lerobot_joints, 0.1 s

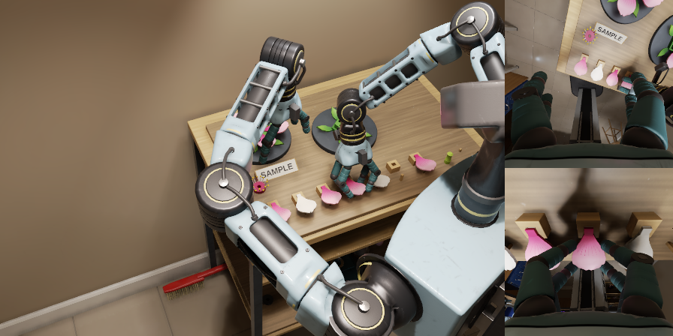R joints -65 144 35 106 -54 55 -29, 376 -182 50, -32 12 -94, -35 -94 0, 31, tips 19 -23 131, 19 23 131, -19 25 131, -19 -25 131. L joints 97 8 -82 74 -86 101 -23, 487 -20 255, 0 0 -100, 0 -100 0, 112, tips 19 66 131, 19 -66 131, -19 -66 131, -19 66 131. Torso joints 732. Base. Camera -89 569 1132, 48 -43 -76, -67 -74 -1
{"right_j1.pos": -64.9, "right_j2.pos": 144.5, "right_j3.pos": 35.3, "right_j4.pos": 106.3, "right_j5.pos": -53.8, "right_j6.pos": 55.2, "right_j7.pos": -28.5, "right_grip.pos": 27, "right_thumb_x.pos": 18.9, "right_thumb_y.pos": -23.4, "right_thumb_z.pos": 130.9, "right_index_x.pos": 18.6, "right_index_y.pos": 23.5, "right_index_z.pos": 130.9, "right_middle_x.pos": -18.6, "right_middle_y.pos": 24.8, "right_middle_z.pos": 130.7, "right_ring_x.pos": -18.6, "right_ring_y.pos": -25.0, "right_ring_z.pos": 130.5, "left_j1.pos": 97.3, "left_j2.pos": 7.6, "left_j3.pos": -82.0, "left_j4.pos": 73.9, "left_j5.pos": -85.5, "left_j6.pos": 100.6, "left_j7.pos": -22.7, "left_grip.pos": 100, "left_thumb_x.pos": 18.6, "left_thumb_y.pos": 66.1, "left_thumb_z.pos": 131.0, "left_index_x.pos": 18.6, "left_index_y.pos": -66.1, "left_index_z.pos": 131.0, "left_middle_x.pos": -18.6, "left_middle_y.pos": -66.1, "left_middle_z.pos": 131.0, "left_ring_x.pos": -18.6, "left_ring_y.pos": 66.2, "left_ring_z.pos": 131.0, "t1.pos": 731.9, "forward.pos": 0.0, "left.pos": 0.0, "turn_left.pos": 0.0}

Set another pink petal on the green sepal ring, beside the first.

{"right_j1.pos": -61.5, "right_j2.pos": 144.6, "right_j3.pos": 33.9, "right_j4.pos": 110.2, "right_j5.pos": -56.6, "right_j6.pos": 52.6, "right_j7.pos": -24.8, "right_grip.pos": 14, "right_thumb_x.pos": 18.7, "right_thumb_y.pos": -17.9, "right_thumb_z.pos": 129.6, "right_index_x.pos": 18.6, "right_index_y.pos": 14.7, "right_index_z.pos": 128.5, "right_middle_x.pos": -18.6, "right_middle_y.pos": 15.9, "right_middle_z.pos": 128.9, "right_ring_x.pos": -18.6, "right_ring_y.pos": -17.2, "right_ring_z.pos": 128.9, "left_j1.pos": 97.4, "left_j2.pos": 7.6, "left_j3.pos": -82.0, "left_j4.pos": 74.0, "left_j5.pos": -85.5, "left_j6.pos": 100.6, "left_j7.pos": -22.7, "left_grip.pos": 100, "left_thumb_x.pos": 18.6, "left_thumb_y.pos": 66.1, "left_thumb_z.pos": 131.0, "left_index_x.pos": 18.6, "left_index_y.pos": -66.1, "left_index_z.pos": 131.0, "left_middle_x.pos": -18.6, "left_middle_y.pos": -66.1, "left_middle_z.pos": 131.0, "left_ring_x.pos": -18.6, "left_ring_y.pos": 66.2, "left_ring_z.pos": 131.0, "t1.pos": 731.9, "forward.pos": 0.0, "left.pos": 0.1, "turn_left.pos": 0.0}
